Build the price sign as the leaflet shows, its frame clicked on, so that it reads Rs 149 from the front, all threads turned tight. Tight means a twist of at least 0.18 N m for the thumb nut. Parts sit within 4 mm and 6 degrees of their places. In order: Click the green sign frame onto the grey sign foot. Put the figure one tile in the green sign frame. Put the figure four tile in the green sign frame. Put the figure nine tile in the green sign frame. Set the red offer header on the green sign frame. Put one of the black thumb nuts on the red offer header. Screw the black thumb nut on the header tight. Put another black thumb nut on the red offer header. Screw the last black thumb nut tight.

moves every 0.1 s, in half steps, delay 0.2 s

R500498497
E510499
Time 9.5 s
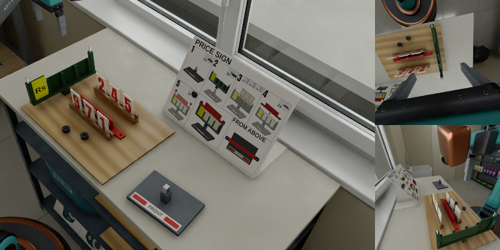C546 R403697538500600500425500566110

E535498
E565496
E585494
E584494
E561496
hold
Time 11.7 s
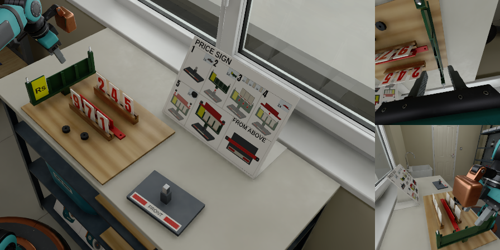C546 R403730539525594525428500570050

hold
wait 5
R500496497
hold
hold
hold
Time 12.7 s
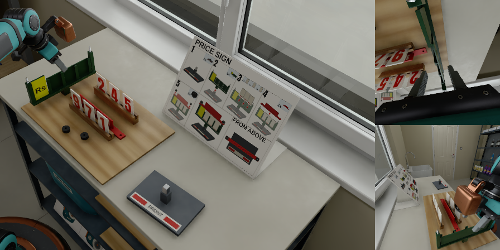C546 R403737539528592529428500570050

R500514500500500500493
R500530500500500500486
R501544501
R503546500500500500494
R503544503
R501540501
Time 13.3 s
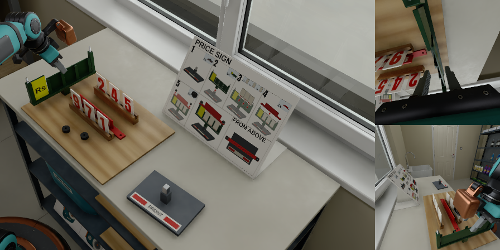C546 R404741539528592529428500570036

R501526501
hold
hold
R500498497500500500470
hold
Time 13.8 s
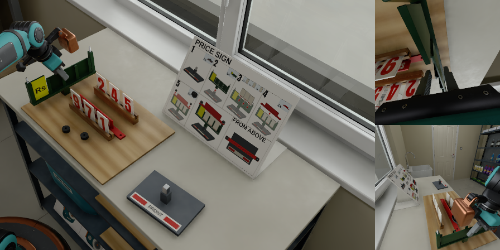C546 R404749540528592529428500570030

hold
hold
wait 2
R499472499
R499444499
R500418494501504501500
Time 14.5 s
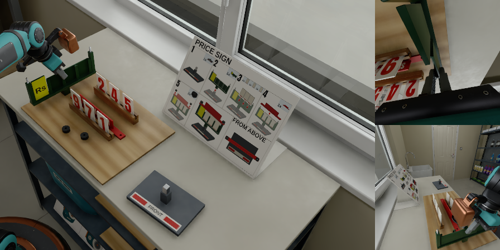C546 R404749540528592528428500570011

R506406489501508504500
R524404468503518509500
R542406446504524513500
R560418425508530515500
R570432413510532516500
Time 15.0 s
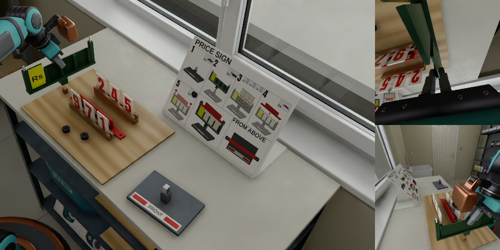C546 R406734538527592528432498573011

R577446405513532516500
R582456401514532512500
R583462399513532509500
R586468397509534505500
R587474396505536503500
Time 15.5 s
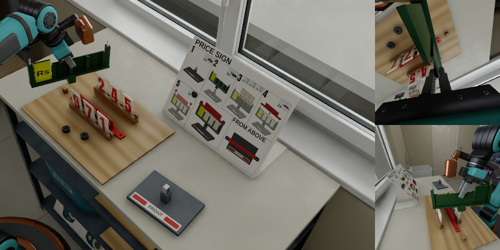C546 R421720520521593530451484586011

R587478394502536501500
R588480394500536500500
R589482394498536499500
R588486393498536499500
R590488392498536498500
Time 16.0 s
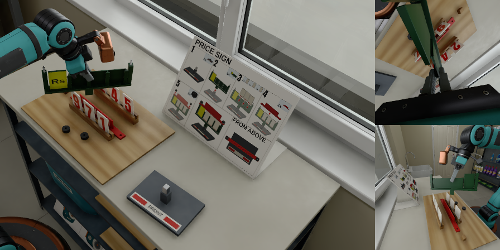C546 R439714498526592528475478594011

R589490392500536498500
R589492392500536498500
R589496392500536500500
R589500391500536500500
R589502390496538500500
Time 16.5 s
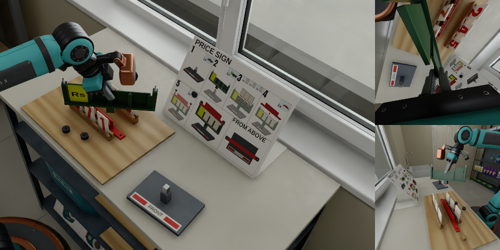C546 R459712475532592521501477597011

R587504389490538499500
R586506389484538501500
R585510389478538503500
R584514389476540503500
R584520391474540503500
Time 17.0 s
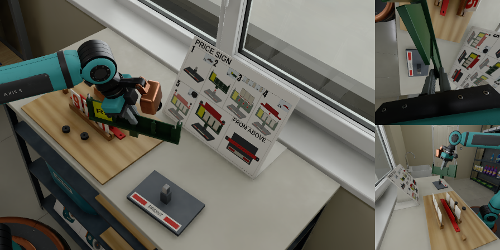C546 R478713451536593508528481594011

R581530394476540500500
R574540402478536500500
R553550428485528497500
R529554457489518498500
R509540481
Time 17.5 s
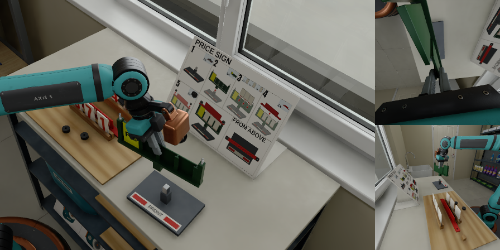C546 R496718428532593483555497584011

hold
R498504501500502500500
R498498501
hold
hold
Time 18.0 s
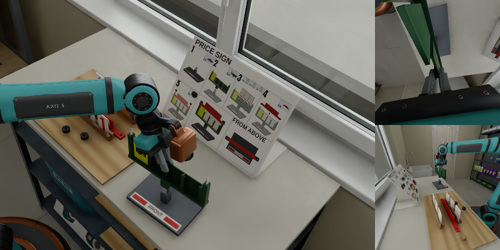C546 R500726422531592476562500579011

R497500502
R497504505
R498508507
R498508507
R497510505
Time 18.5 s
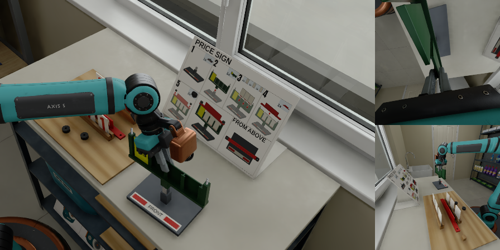C546 R500727423531592476562500579011

R497510502
R496510501
R497510500
R497512500
R497512500
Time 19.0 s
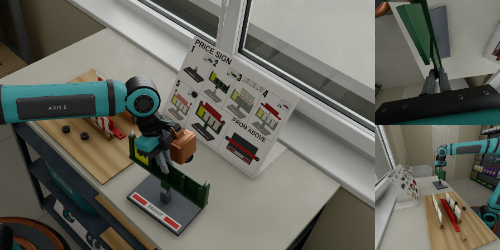C546 R500730424531592476562500579011

R498514501499500498500
R498510501
R498510501
R498510501
R498512501
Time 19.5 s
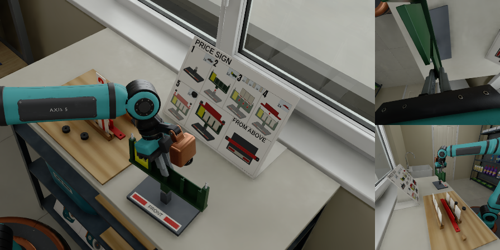C546 R500733424531592474562501578011

R497512500
R497512500
R497510500
R498510501502500499500
R498514501
